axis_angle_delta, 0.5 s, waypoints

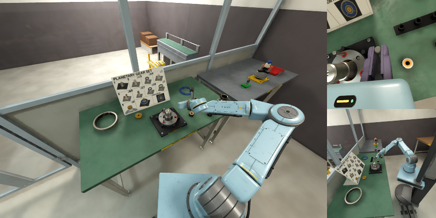R 609 48 139, 78 27 -57, 33 -94 1, 10. Base. Head 2 46. Camera 21 187 672, 70 2 -72, 3 -100 0

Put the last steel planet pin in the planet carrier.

position: -6.6 5.4 -2.9; rotation: 0.04 0.07 1.00 6.5; gripper: 0.0
base: 0.0 0.0 0.0
